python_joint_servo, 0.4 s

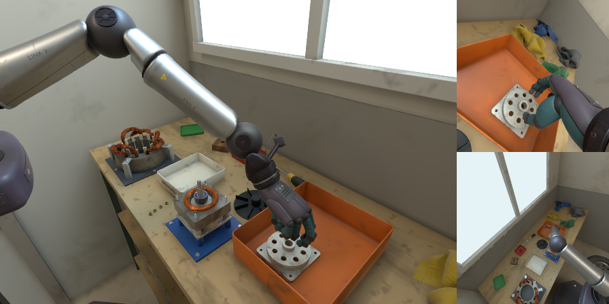R joints 8 74 -43 73 25 21 40, 564 -408 899, -1 0 -100, 20 -98 0, 44, tips 15 18 124, 24 77 125, 6 76 125, -10 40 66, -22 39 59. Torso joints 798. Base. Camera 221 -652 1360, 51 69 -51, 78 -62 -5
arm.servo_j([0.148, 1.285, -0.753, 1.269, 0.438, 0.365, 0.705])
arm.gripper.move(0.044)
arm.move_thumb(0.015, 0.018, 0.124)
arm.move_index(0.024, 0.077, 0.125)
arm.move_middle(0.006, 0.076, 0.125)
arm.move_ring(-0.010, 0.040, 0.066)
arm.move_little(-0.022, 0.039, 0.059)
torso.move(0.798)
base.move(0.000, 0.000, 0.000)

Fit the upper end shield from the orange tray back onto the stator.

arm.servo_j([0.156, 1.359, -0.744, 1.236, 0.455, 0.327, 0.740])
arm.move_thumb(0.015, 0.017, 0.124)
arm.move_index(0.024, 0.076, 0.125)
arm.move_middle(0.007, 0.076, 0.125)
arm.move_ring(-0.010, 0.040, 0.067)
arm.move_little(-0.021, 0.039, 0.059)
